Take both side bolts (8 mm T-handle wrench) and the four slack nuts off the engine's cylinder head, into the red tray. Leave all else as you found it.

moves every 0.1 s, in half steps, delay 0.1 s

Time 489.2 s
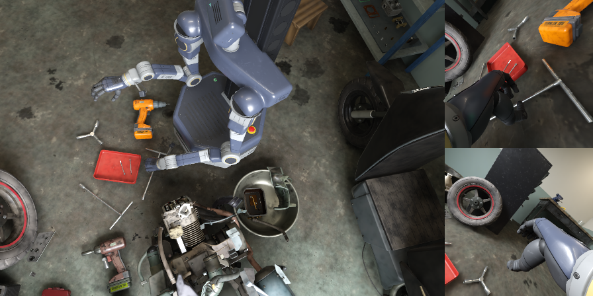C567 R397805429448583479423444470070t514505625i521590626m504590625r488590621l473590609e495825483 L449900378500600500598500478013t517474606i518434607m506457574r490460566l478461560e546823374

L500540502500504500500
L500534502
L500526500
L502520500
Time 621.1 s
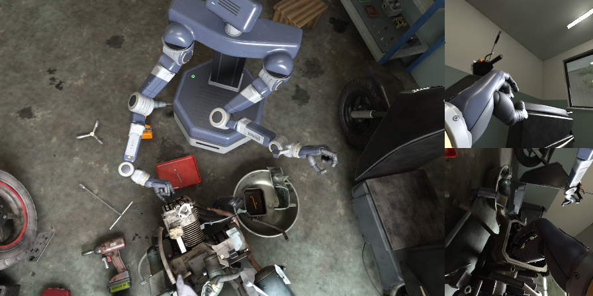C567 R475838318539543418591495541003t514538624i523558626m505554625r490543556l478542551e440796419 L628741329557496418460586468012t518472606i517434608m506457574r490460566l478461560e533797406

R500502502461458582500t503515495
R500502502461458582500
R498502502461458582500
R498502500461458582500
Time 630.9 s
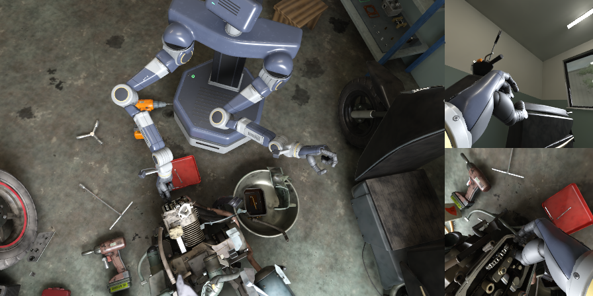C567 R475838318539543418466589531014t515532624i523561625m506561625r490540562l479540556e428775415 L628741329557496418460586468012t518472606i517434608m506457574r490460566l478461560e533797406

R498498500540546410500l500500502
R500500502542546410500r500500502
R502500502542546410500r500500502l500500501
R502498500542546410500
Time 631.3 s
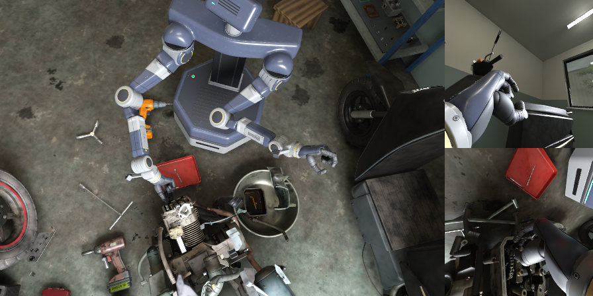C567 R475838318539543418539572557015t515532624i524561625m506561625r490540565l479539559e431784418 L628741329557496418460586468012t518472606i517434608m506457574r490460566l478461560e533797406

R502498500542546412500
R502500502542546412500
R502500502542548412500
R500500502540548412500
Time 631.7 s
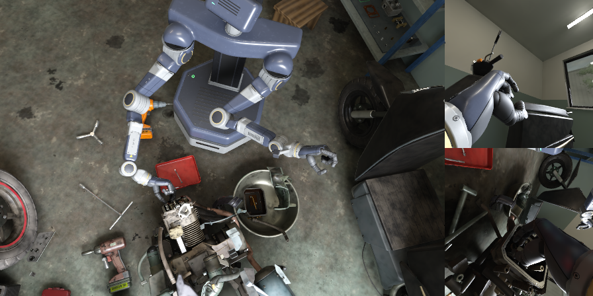C567 R475838319539543419588509547015t515532624i524561625m506561625r491540566l479539559e437794419 L628741329557496418460586468012t518472606i517434608m506457574r490460566l478461560e533797406

R500500500540548412500
R502500500542546412500
R502500502542546412500
R500498502540548412500
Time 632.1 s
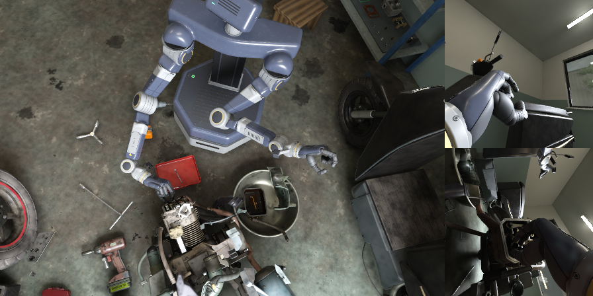C567 R475838318539544419580440506015t515532624i524561625m506561625r491540566l479539559e445805426 L628741329557496418460586468012t518472606i517434608m506457574r490460566l478461560e533797406

R502498502540548412500
R502498502542548412500
R502498502542548412500
R502496500537542422500
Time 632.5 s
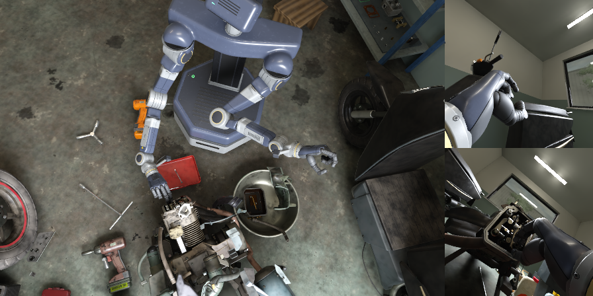C567 R475838319539544419519410461015t515532624i524561625m506561625r491540566l479539559e456817441 L628741329557496418460586468012t518472606i517434608m506457574r490460566l478461560e533797406

R504498500529534437500
R504498500519522460500
R504500498508510483500
Rt500503500i500495500m500496500
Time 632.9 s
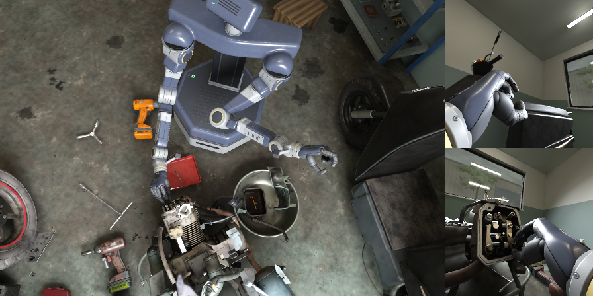C567 R475838319539543419466425444015t515532624i524561625m506561625r491540566l479539559e467823450 L628741329557496418460586468012t518472606i517434608m506457574r490460566l478461560e533797406

hold
Rt500503500i500495500m500496500
Rt500503501i499500500m500496501
Rm500496500
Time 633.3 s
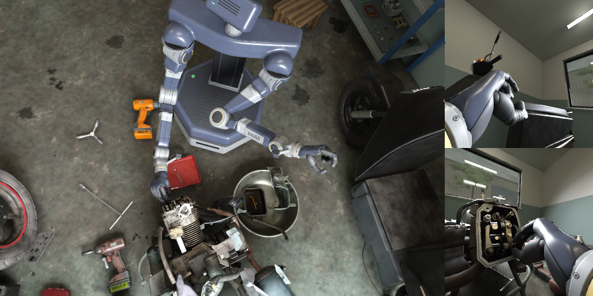C567 R476838318539543419464426444008t515534624i525558626m506557625r491540566l479539559e467823449 L628741329557496418460586468012t518472606i517434608m506457574r490460566l478461560e533797406

R502500500t500504500m500501500
Rt500504499i499495499m500498499
Rt501510496i499491497m499494497r500500498l500501498
Rt502515494i498489496m499491496r500500497l501500497
Rt501510496i499492497m500494497l501500497
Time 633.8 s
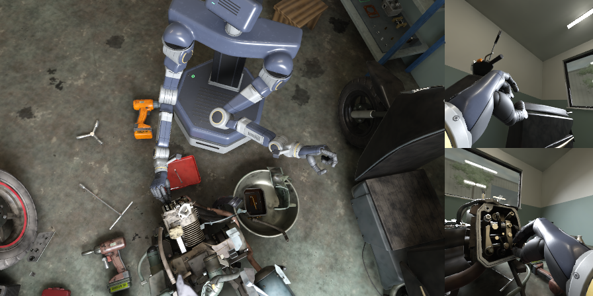C567 R476838318539543419464426444004t515537624i524558626m506555625r491540565l479539558e467823449 L628741329557496418460586468012t518472606i517434608m506457574r490460566l478461560e533797406

Rr500500497l501501498
Rt502511496r499500497l500500498
Rt502512496i498491497m499494497l500500498
Rt502514495m499493497r500500497l500500498
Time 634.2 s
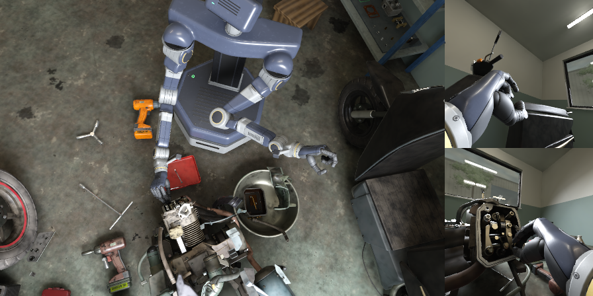C567 R475839318539543418464426444004t515537624i524558626m506555625r490540561l479540555e467823449 L628741329557496418460586468012t518472606i517434608m506457574r490460566l478461560e533797406

Rt502512496m499494497l500501498
R500498500492490519500t502510497i498493498m500495498r500501497l500501498
R500498500476472552500t502511496i498492497m500494497l500501498
R500498500464460574500t502510497m500496498
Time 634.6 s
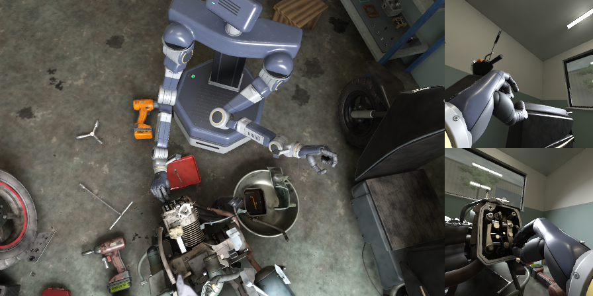C567 R476838318539543419476420446004t515537624i524558626m506554625r490541558l479541552e466822448 L628741329557496418460586468012t518472606i517434608m506457574r490460566l478461560e533797406

R500498502461456580500t500510496i498492497r500501499l500501499
R500498502461456582500t499510497
R500498502461456582500r500501499
R502498500463456582500i498491497r499501499
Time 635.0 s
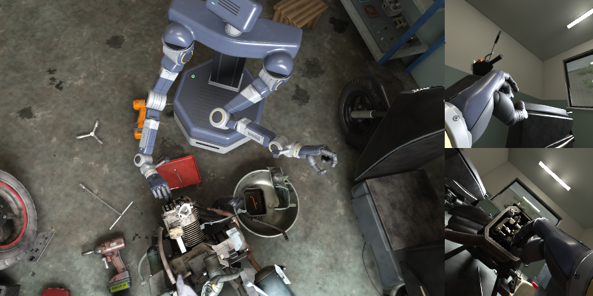C567 R475838318539543418543413475003t517538624i524558626m505553625r490542557l478542551e454815437 L628741329557496418460586468012t518472606i517434608m506457574r490460566l478461560e533797406

R502498500463456582500r499501499
R502500502461456580500t499511496i498490497m501496498
R502500502461458580500t499510496
R502500502463458582500t500512495i498491497m500494497r500501500
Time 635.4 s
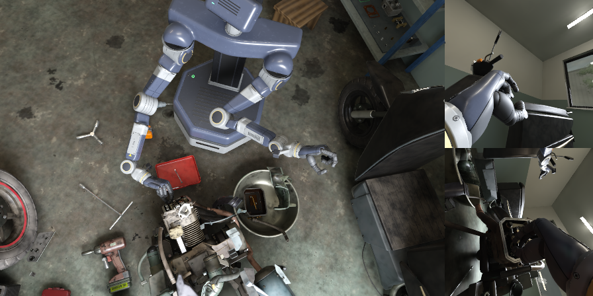C567 R475838318539542418587454518003t516538624i525558626m506554625r490542556l478542551e444803424 L628741329557496418460586468012t518472606i517434608m506457574r490460566l478461560e533797406

R500502502463458582500t500514495i497490497
R500502502463458582500t501515494i497490496m500493496
R500502502463458582500
R500502502461458582500
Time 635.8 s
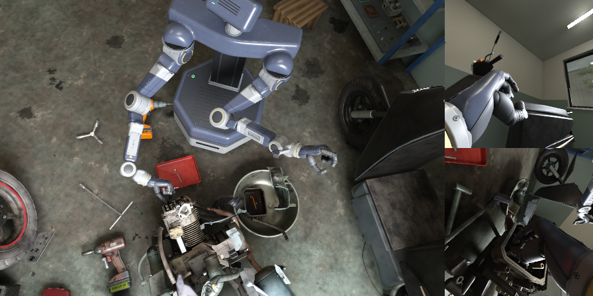C567 R476837318539543418583521551002t517538624i524557626m505553625r490543556l478542551e438793419 L628741329557496418460586468012t518472606i517434608m506457574r490460566l478461560e533797406

R498502502461458582500
R498502502461458582500
R498502502461458582500
R496502502461460580500
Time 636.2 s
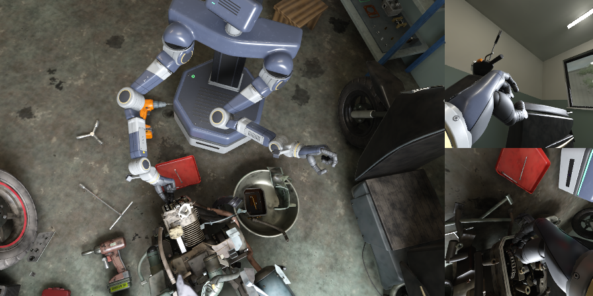C567 R476838318540543419533576556002t517537624i524557625m506552624r490543556l478542551e432785417 L628741329557496418460586468012t518472606i517434608m506457574r490460566l478461560e533797406

R496502502461460580500
R496500502461458582500
R496500500461458582500t499516494i498491497m500495497
R496498500469468561500t500508498i499496499m500498499
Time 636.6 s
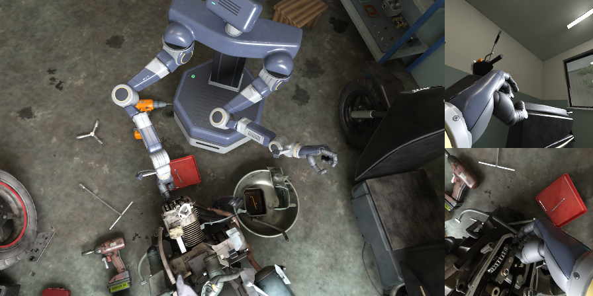C567 R476838318539544419464588530002t517537624i524557625m506552624r490543556l478542551e428774415 L628741329557496418460586468012t518472606i517434608m506457574r490460566l478461560e533797406

R496496500483486526500t500501500i500501500m500501500
R498498500495498506500t500499500i500502500m500502500
Rt500498500i500503500m500503500
Rt501497500i500504500m500504500
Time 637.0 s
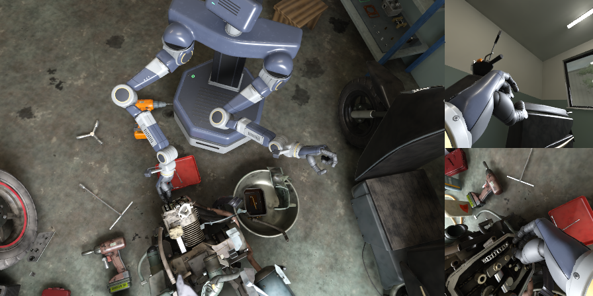C567 R476838318539544419443581516007t516534624i524558625m505554625r490543556l478542551e428771413 L628741329557496418460586468012t518472606i517434608m506457574r490460566l478461560e533797406

R500496500
Rt501499499
Rt500500499
Rt500502500
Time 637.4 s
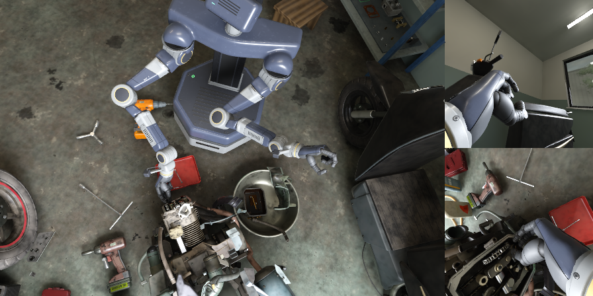C567 R475838318539543419444581517013t517532624i524562625m505558625r490543556l478542551e428771413 L627741329557496418460586468012t518472606i517434608m506457574r490460566l478461560e533797406

Rm500499499
hold
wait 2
R500498502508510479500
R498498504521524456500
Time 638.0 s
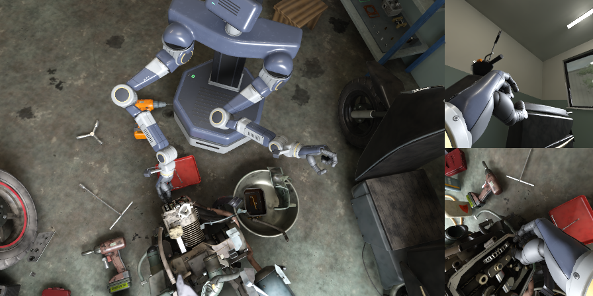C567 R476838318539543419446582518011t517534624i524562625m505557624r490543556l478542551e428771413 L628741329557496418460586468012t518472606i517434608m506457574r490460566l478461560e533797406

R496498502531536435500m500502500r500499501l500500501e498530518
R498498502539542420500
R500500502542546412500r500500501
R502498500542546410500t499499500m501502501r500500502l500500501
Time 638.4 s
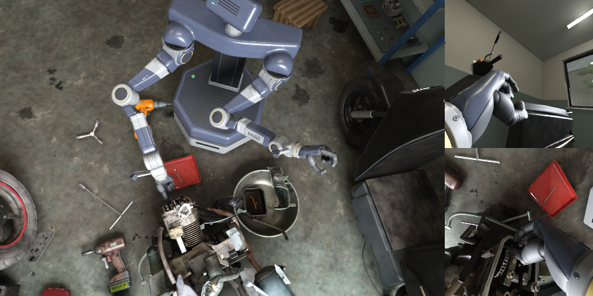C567 R475838319538543418502588548012t517534624i524562625m505559624r490542557l478542552e428777416 L628741329557496418460586468012t518472606i517434608m506457574r490460566l478461560e533797406

R502498500540546410500r500498503l500500501
R500498500540546410500r500499502l500500501
R500500500542546410500r500500502l500500501
R502500500542546412500
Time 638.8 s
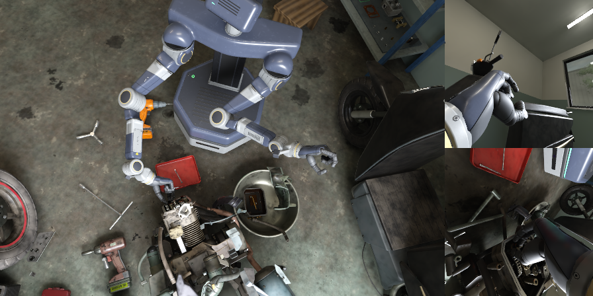C567 R475838318539543418570544556013t516533624i524562625m506561625r490541560l477542553e433787418 L628741329557496418460586468012t518472606i517434608m506457574r490460566l478461560e533797406

R502500502542546412500
R502500502542548412500l501499501
R500500502542548412500
R500500502540548412500r500499501
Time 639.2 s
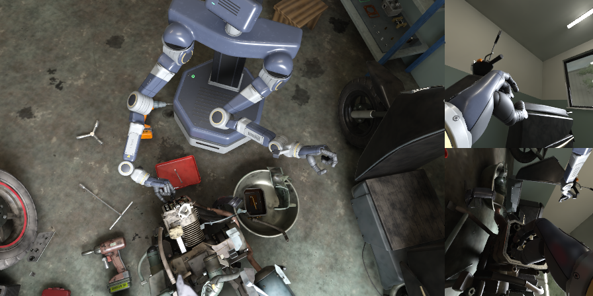C567 R475838319539544419592472528013t516533624i524562625m506561625r490542561l478541554e440797421 L628741329557496418460586468012t518472606i517434608m506457574r490460566l478461560e533797406

R502500502540548412500t499499500m500501500r500500502l500500502
R502500502542546412500i499500500r500500502
R502498500542546412500r500500502
R502498500540548412500r500500502l500500502
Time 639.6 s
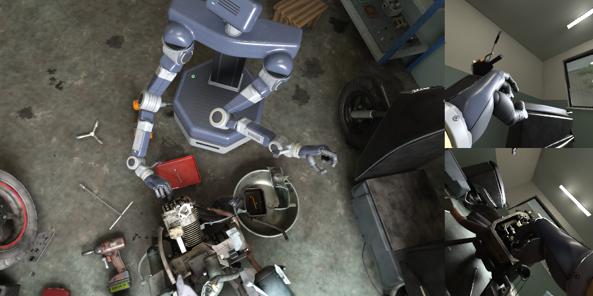C567 R475838319539544419554418482015t515532624i524562625m506562625r490541563l478541556e448810432 L628741329557496418460586468012t518472606i517434608m506457574r490460566l478461560e533797406

R502498502540548412500
R502498502540546414500r500500502
R502496502534538429500r500499501
R504498502526528449500r500499501l501499501
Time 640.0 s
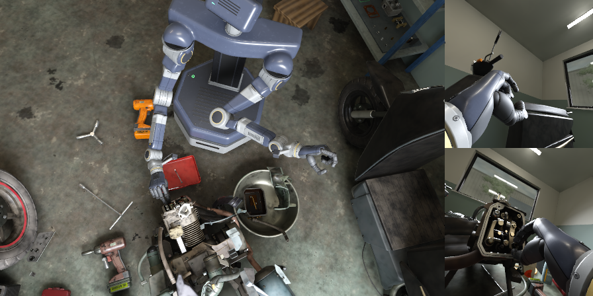C567 R475838319539543419484416448015t515532624i523562625m506562625r490541565l478541558e461820446 L628741329557496418460586468012t518472606i517434608m506457574r490460566l478461560e533797406

R504498498513516471500
R504500496t500503500i500496500m500496500l501499502
Rt500504500i500495500m500495500
Ri500499500m500495500
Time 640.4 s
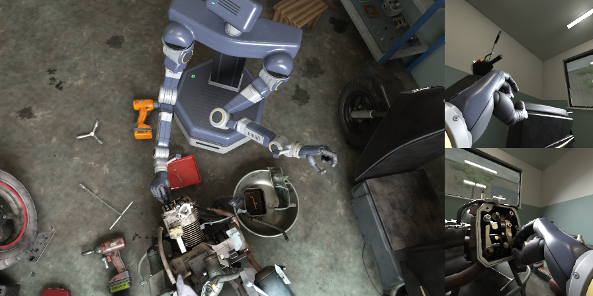C567 R476839318539543419464426443012t515534624i524560626m506560625r490540566l479539559e467823449 L628741329557496418460586468012t518472606i517434608m506457574r490460566l478461560e533797406

Rt500504500m500495500
Rm500495500
Rt499499500m500495500
Rt500504499i500496499m500498499l500500499
Rt501510497i499493498m500496497r500500498l500500498
Rt501517494i499491497m499493495r500500497l501500497
Rt501516494r500500497
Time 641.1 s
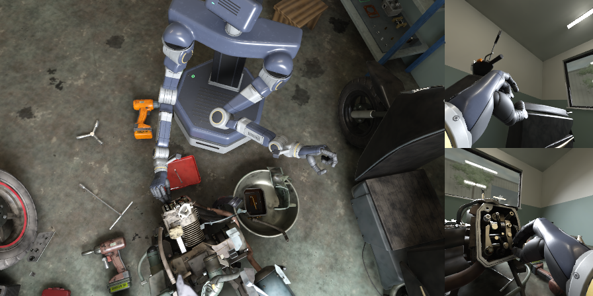C567 R475839318539543419464426444005t516537624i524559625m506555625r490540565l479539558e467823449 L628741329557496418460586468012t518472606i517434608m506457574r490460566l478461560e533797406

R502498500i498491497m499491496r500500497l501500497
Rt501510496i498494498m500494497r500500497
Rm500494498r500500497l500500498
Rr500500497l500500498
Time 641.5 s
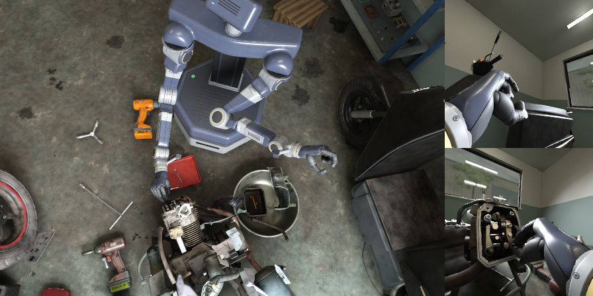C567 R476838318539543419464426444004t515538624i524558625m506554625r490540561l479540555e467823449 L628741329557496418460586468012t518472606i517434608m506457574r490460566l478461560e533797406

Rm500495498l500501498
R500498500497496506500t502514496i499493498m500494497r500501498l500501498
R500498500484482534500t502515495i499492498m500493497r500501498l500501498
R500498498469466565500t501514496i499493498m500494497
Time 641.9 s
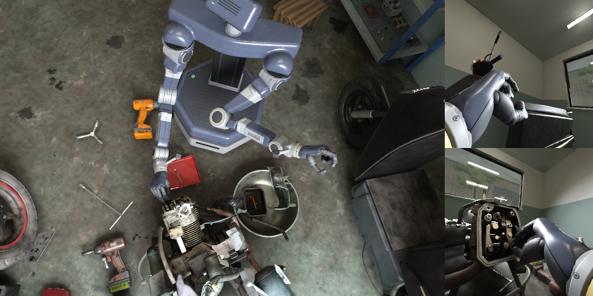C567 R476838318539543419470423444003t515538624i524558625m506554625r490540558l479541552e466822449 L628741329557496418460586468012t518472606i517434608m506457574r490460566l478461560e533797406

R500498498463458580500t500512496m500495498r500501499l500501499
R500498500461456582500t500514495
R502500500461456582500t500515494i498492497m500494497r499502499
R502500500461456582500t500516494
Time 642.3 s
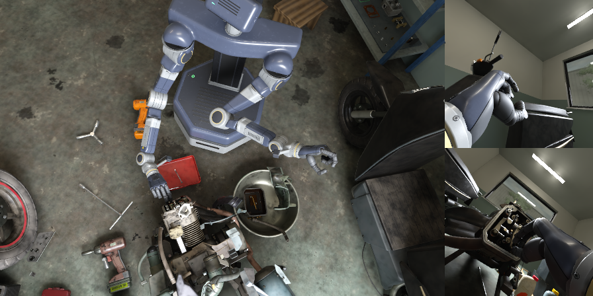C567 R475838318539543418534411470003t516538624i524558626m506553625r490541557l478542551e455816439 L628741329557496418460586468012t518472606i517434608m506457574r490460566l478461560e533797406

R502500500463456582500t499514495i498492497m500494497
R502500500463456582500t499515494m500493496
R502500500463456582500
R502500500463456582500
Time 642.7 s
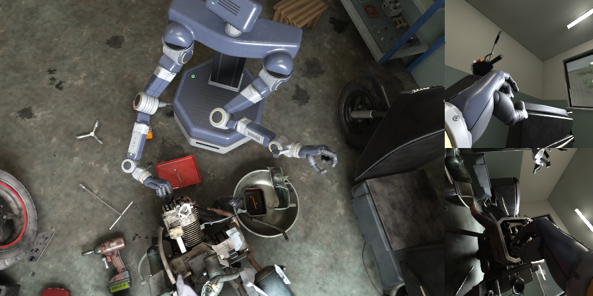C567 R475838318539542418584447512003t516538624i524558626m506553625r490543556l478542551e445805426 L628741329557496418460586468012t518472606i517434608m506457574r490460566l478461560e533797406

R502502500461458582500
R502502502461458582500
R502502502463458584500
R500502500463458584500
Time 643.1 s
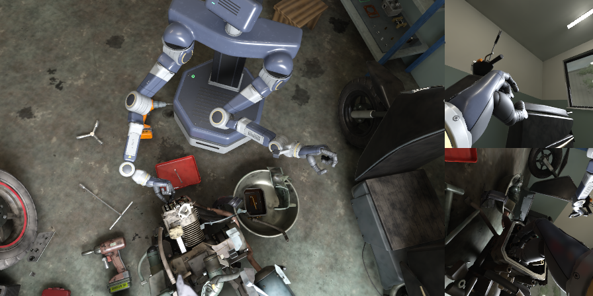C567 R475837318539542418587512548003t516538624i524558625m506553625r490543556l478542551e438794419 L628741329557496418460586468012t518472606i517434608m506457574r490460566l478461560e533797406

R500504500461458582500
R500504500461458582500
R498504500461458582500
R498502500461458582500
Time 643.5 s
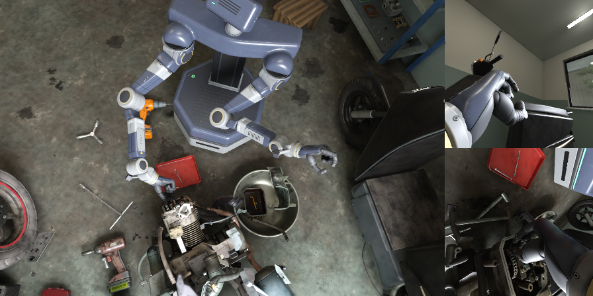C567 R476837318540543419541571557003t516538624i524557625m506553625r490543556l478542551e432785418 L628741329557496418460586468012t518472606i517434608m506457574r490460566l478461560e533797406

R498502500461460582500
R496502500461460582500t498516494m500495497
R496502500461458580500
R496500500464460574500t499512496i499495498m500496498
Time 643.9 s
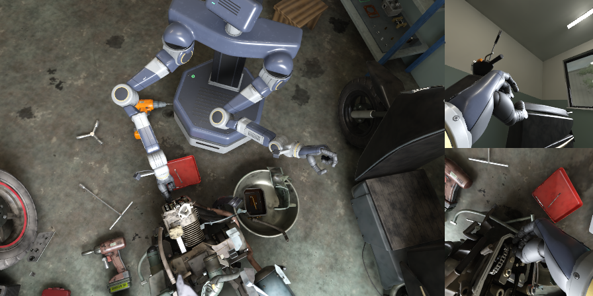C567 R476838318539543419473590535003t515537624i524557625m505553624r490543556l478542551e428775415 L628741329557496418460586468012t518472606i517434608m506457574r490460566l478461560e533797406

R498498500477476546500t500504499i500499500m500499500
R498498498490492515500t501499500i500501500m500501500
Rt501498500i500503500m500502500
Rt501497500i500504500m500504500
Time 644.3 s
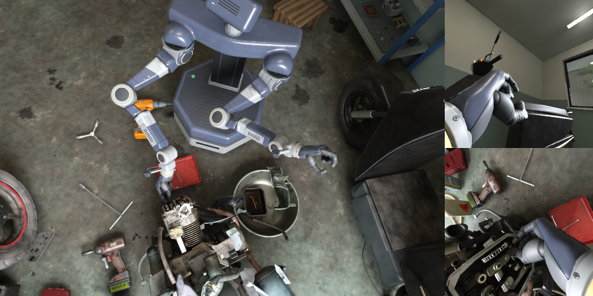C567 R476838318540543419444581516005t515535624i524558625m505553624r490543556l478542551e428770413 L628741329557496418460586468012t518472606i517434608m506457574r490460566l478461560e533797406

Rt501497500i500504500m500504500
Ri500502500m500504500
hold
R504498502
hold
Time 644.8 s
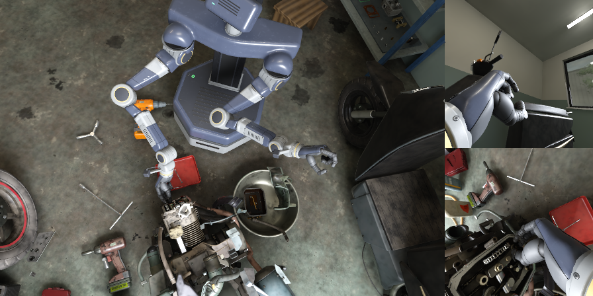C567 R475838318539543419444582516013t516532624i524561625m505559624r490543556l478542551e428770413 L628741329557496418460586468012t518472606i517434608m506457574r490460566l478461560e533797406

Rm500501500r500500501l500500501
Rm501503500r500500503l501498503
Rt499500500m501503501r500499503l501497504
R502500500502502496500i500501500r500498506l501497504
R500498502510512481500l500499505
